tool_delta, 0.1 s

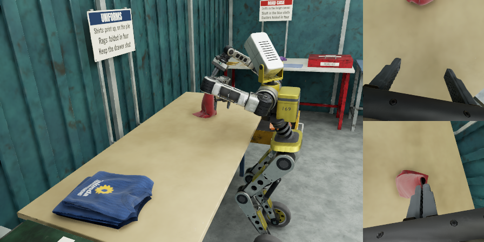R 199 491 2052, -56 83 -4, -75 -48 45, 2. L 238 664 1865, -6 95 30, 98 0 20, 80. Base. Camera 1620, -2 37 93, 100 5 0

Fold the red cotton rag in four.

R509482489499497516498 L500500500 B500500500
